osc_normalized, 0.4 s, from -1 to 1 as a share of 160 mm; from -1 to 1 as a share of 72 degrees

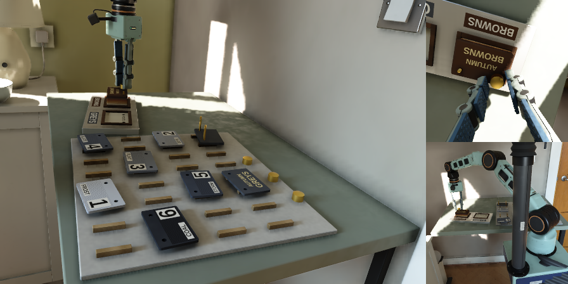R 507 419 77, 1 0 -100, -23 97 0, 29. Base. Camera 195 -588 319, 50 78 -37, 86 -50 11

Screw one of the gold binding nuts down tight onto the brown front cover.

[0.003, 0.001, 0.002, 0.001, 0.001, 0.190, 0.80, 0.000, 0.000, 0.000]
